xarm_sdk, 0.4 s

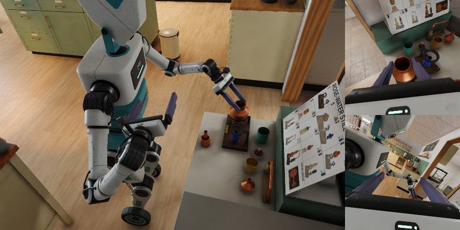R 274 -238 482, 5 100 -7, 95 -3 31, 128. L 610 121 157, 66 -34 -67, -46 -89 0, 64. Base. Camera 473 -871 1050, -16 70 -70, 99 15 -8
right.set_servo_cartesian([273.6, -237.7, 482.3, 102.6, -71.2, 165.1])
right.set_gripper_position(850)
left.set_servo_cartesian([610.1, 121.1, 156.7, -179.8, -48.1, -27.5])
left.set_gripper_position(423)
base.move(0.0, 0.0, 0.0)

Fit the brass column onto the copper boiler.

right.set_servo_cartesian([273.5, -237.7, 482.3, 102.5, -71.2, 165.0])
left.set_servo_cartesian([609.9, 121.0, 155.8, -179.7, -48.2, -27.6])
left.set_gripper_position(508)
